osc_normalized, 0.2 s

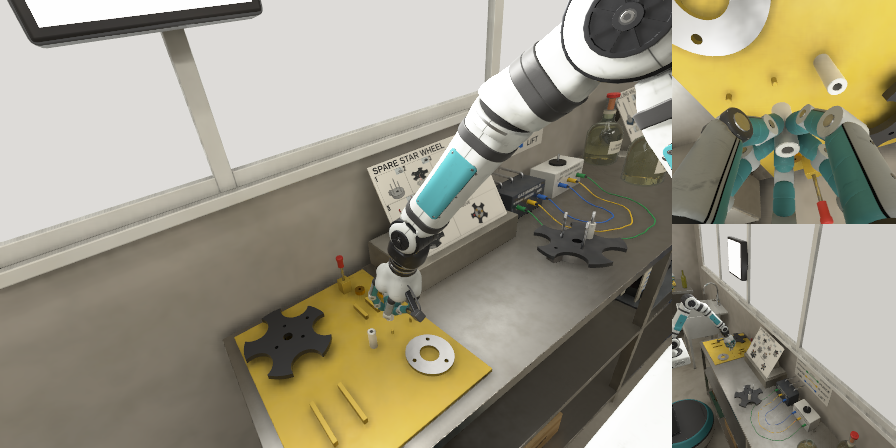R 588 80 922, 32 5 -95, 90 28 32, 14, tips 0 -14 147, 15 -5 146, 10 13 147, -9 12 147, -14 -4 147. Base. Camera 105 424 1489, 78 -39 -48, -52 -84 -16

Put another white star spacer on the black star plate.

[0.002, -0.001, 0.000, 0.000, 0.000, 0.000, 1.00, 0.000, 0.000, 0.000, 0.000, 0.000, 0.000, -0.003, 0.009, 0.002, 0.000, 0.000, 0.000, 0.000, 0.000, 0.000, 0.000, 0.000, 0.000]
